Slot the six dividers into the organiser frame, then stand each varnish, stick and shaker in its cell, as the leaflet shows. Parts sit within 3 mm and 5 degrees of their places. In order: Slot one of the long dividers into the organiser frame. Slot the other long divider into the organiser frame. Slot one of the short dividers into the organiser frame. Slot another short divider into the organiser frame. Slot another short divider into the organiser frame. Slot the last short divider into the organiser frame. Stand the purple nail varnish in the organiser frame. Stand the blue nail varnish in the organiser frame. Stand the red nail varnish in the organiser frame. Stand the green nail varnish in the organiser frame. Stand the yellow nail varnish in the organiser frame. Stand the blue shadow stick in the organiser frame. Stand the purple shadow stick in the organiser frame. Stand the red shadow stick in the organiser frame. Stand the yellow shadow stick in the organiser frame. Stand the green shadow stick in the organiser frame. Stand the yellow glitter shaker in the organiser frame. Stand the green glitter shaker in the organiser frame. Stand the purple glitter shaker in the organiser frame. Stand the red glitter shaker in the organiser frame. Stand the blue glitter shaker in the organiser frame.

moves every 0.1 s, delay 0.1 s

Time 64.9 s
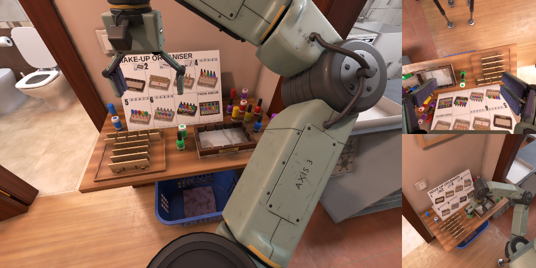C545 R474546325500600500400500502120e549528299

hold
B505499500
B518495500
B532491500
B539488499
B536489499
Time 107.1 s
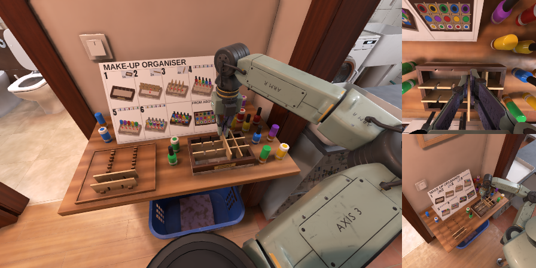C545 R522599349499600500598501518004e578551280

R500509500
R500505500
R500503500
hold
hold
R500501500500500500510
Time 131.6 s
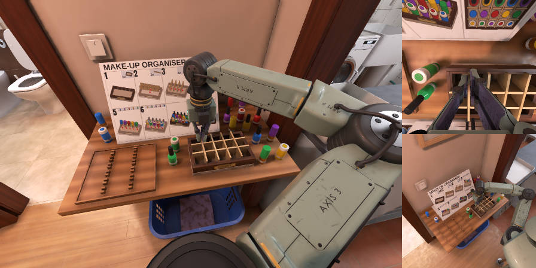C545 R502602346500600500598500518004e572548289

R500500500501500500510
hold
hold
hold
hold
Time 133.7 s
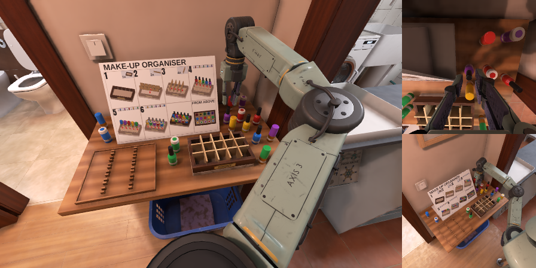C545 R532590387500600499598501519026e560549303

R500501500
hold
hold
R500502497
R499505494
R500511495
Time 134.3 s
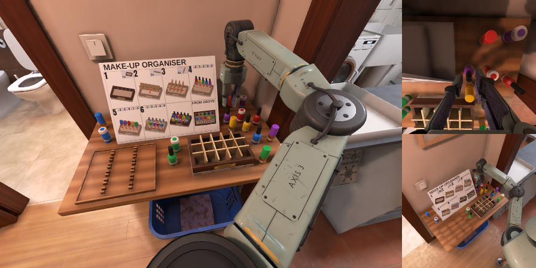C545 R532592386500600500598500519026e561549303

R500517498
R500518500
R500514501500500500482
R500508500
hold
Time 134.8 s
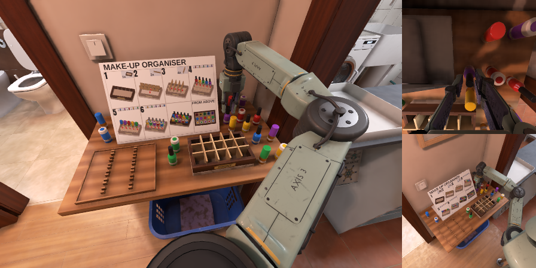C545 R532599385500600500598500519023e563553302

hold
R500500500
hold
hold
R500488500500497500500
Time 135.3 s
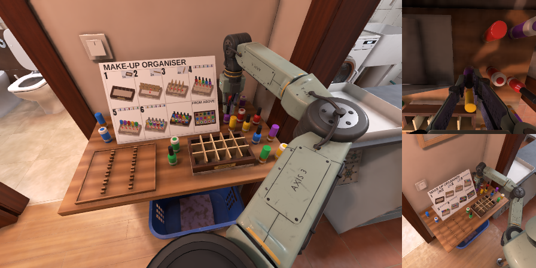C545 R532600385500600500598500519014e564553302

R500474499500494500500
R501461495500489500500
R502455491500485500500
R503457481500484500500
R504464470500484500500
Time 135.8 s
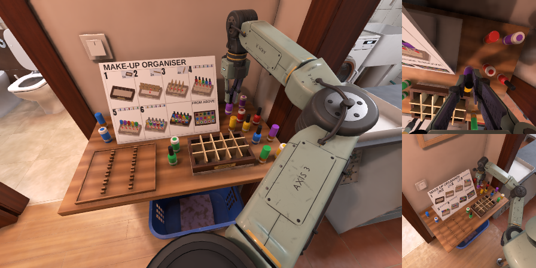C545 R532582382500600500593500536014e562547301

R505479459499483500500
R506494453499483500500
R506505451499484500500
R506510455499485500500
R504513463499487501500e521515475
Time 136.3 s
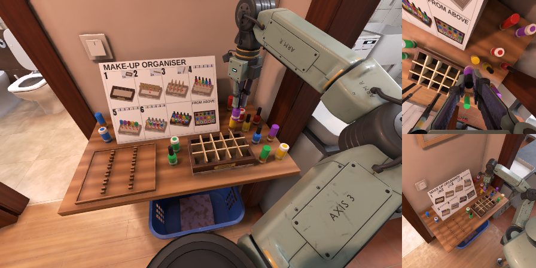C545 R535576360501600501578499563014e573543284

R503514474499490501500
R502513487498494500500
R500510496
R500506500
R500502500
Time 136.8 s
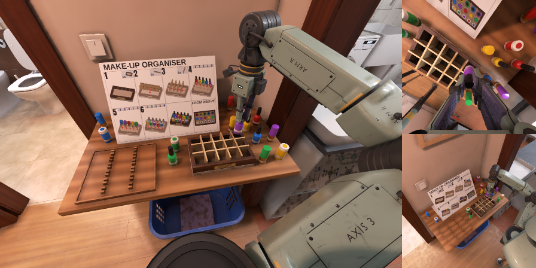C545 R536582350500600500569500572014e579548276

hold
hold
R500507500
R500514500
R500520500
R500522500
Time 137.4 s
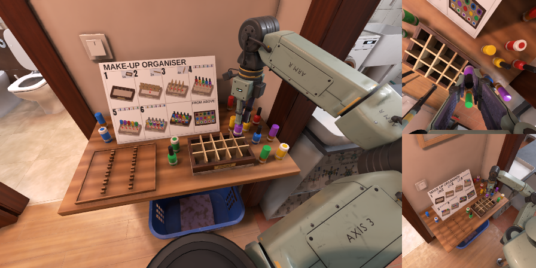C545 R536585350500600500569500572014e580550276

R500520500
R500516500
R500510500
R500506500
hold
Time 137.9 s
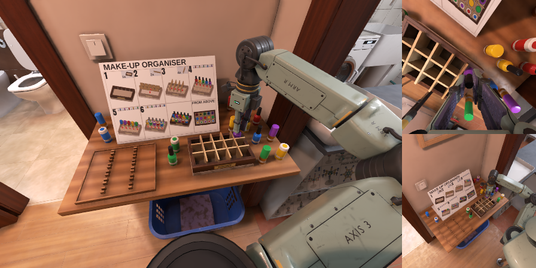C545 R536595350500600500570500572014e582554276

hold
R500500500500500500510
R500500500500500500509
hold
hold
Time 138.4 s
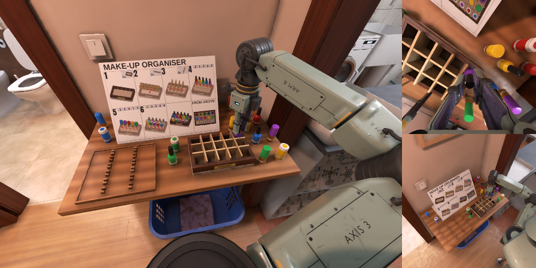C545 R536595350500600500570500572021e582555276

hold
hold
R500489500
R500476500500500500503
R501464500
R506462502500499500500
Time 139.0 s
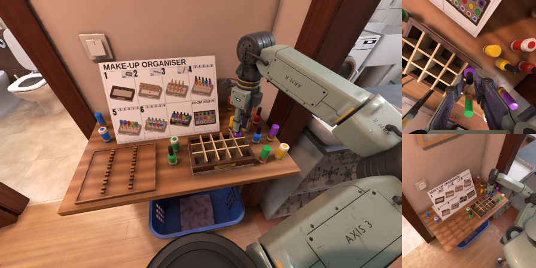C545 R536590350500600500569500572023e581552276

R521476506500497500500
R535497509500496500500e501492490
R542513510500496500500e505498488
R539518509500496500500e506507492
R529521508500497500500
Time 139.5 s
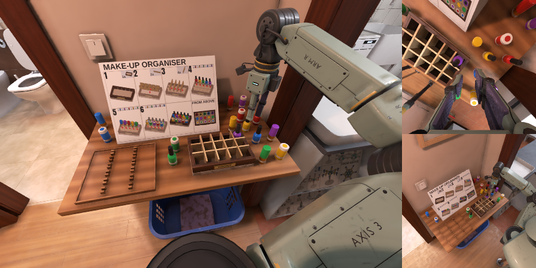C545 R549582353500600500566500575026e580547273

R519520505500498500500
R509514502
R503509500
R500505500
hold
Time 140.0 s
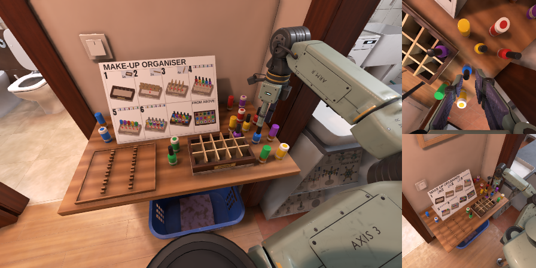C545 R558590356499600499563501577026e582552272

hold
hold
R499502496
R498505493
R498511495
R499516498
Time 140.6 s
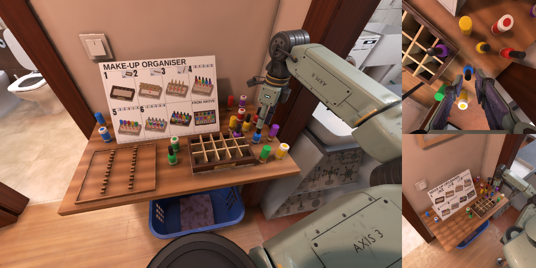C545 R557592354500600500563500577026e583553270

R500517500500500500500
R500514500500500500481
R500508500
R501504500
hold
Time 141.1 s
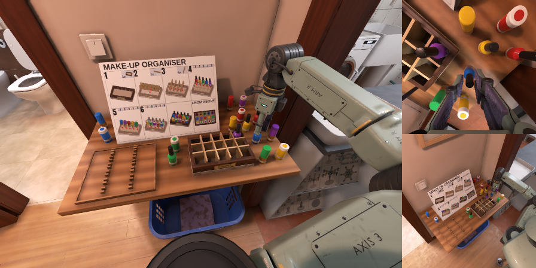C545 R557599354500600500563500577020e585556270

hold
hold
hold
R499489498500498500500
R498476494500496500500
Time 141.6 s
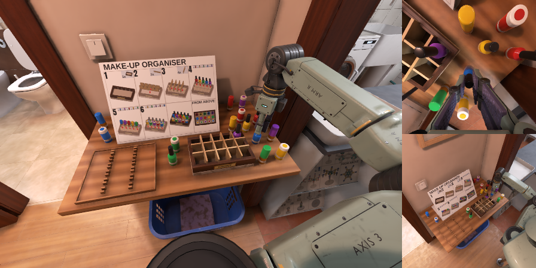C545 R557599354500600500563501577014e585556270

R496465485501491500500
R493461478500487500500
R484459479500484500500
R475462486499484500500
R466465494499484500500
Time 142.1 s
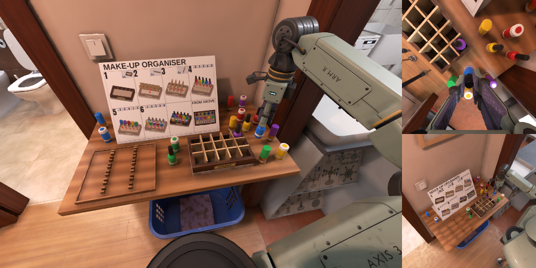C544 R554582346500600501548499588014e584549265

R460469502499484500500
R457476507499484500500
R456484509500484500500
R465506508500485501500
R478527505500487501500
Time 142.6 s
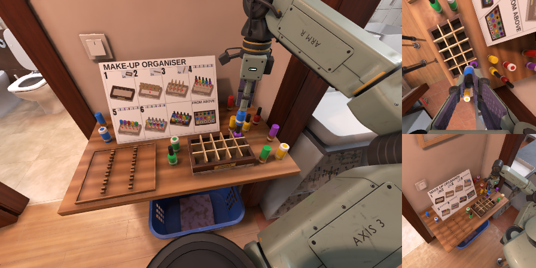C545 R533567347501600500520500598014e576541276

R489534503500492501500
R496530501
R500519499
R501511500500500500500
R500505500
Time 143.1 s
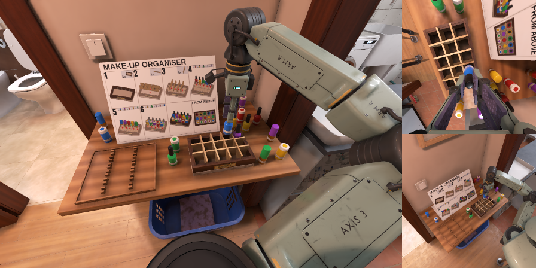C545 R526581348500600500507500600014e578548279

hold
hold
hold
R501506500
R501514500
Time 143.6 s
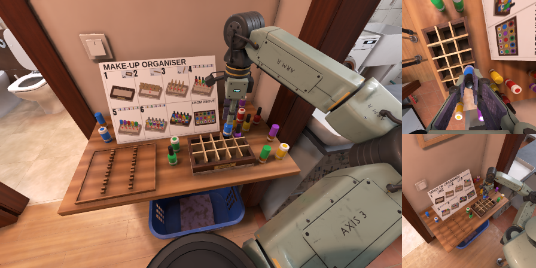C545 R526582348500600500507501600014e578549280

R500520500
R500522501
R500519500e503500495
R500516500e501491492
R500510500e500492494
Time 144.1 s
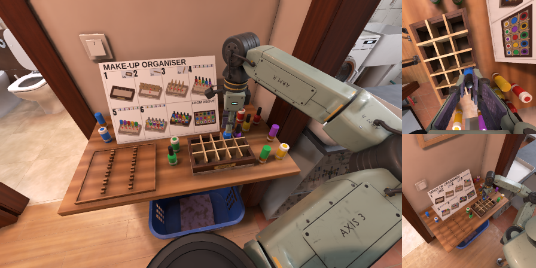C545 R527593348500600499507501600014e580552279

R500506500
hold
hold
R500500500500500500510
R500500500500500500509
hold
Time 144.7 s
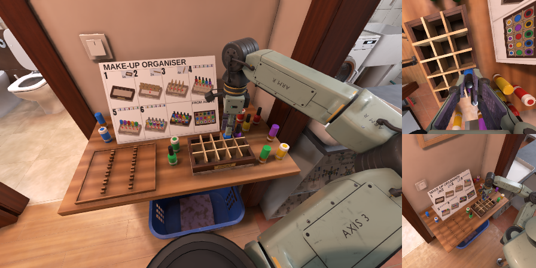C545 R527595348500600499507501600014e580550277

hold
hold
hold
R500487500
R501472500500500500503
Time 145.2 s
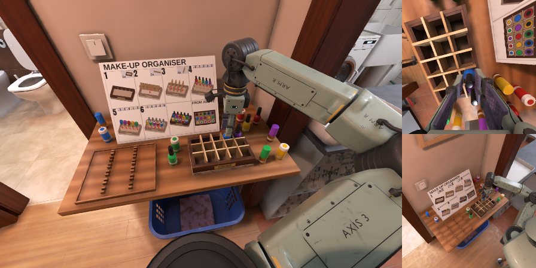C545 R527595348500600499507501600023e580550277

R504460503500499499500
R509458509500497498500
R521473521500495497500
R532493532500494497500
R539506538500493496500
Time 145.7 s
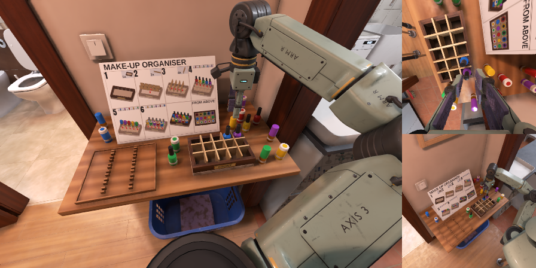C544 R533577355503600500502500600026e576543279

R540510538500492496500
R539511537501492495500
R539512538501493495500
R538512537502493495500
R537513536502493496500
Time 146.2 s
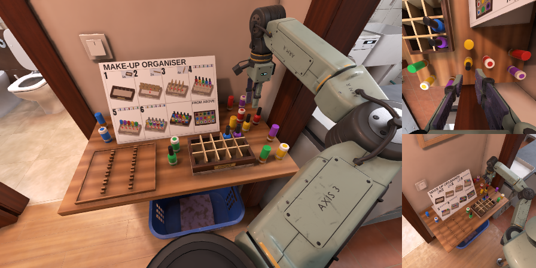C545 R554582374509600500489501599026e571546289

R529515527502494496500
R519517519501496497500
R510514510501498498500
R504511503
R501506500
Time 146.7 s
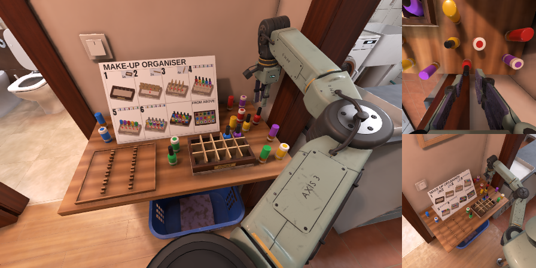C545 R565589385513599502481500598026e567551297

hold
hold
hold
R500502496
R501505493
R501512494
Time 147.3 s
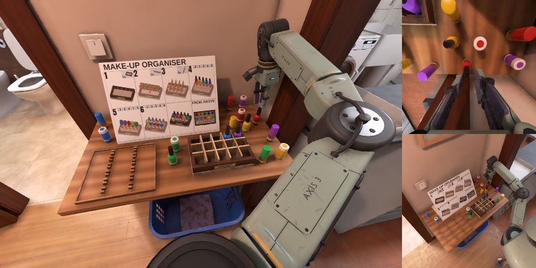C545 R565590384513599503481500598026e569551295

R500519498
R500520500
R500516500500500500481
R500508500
R500503500
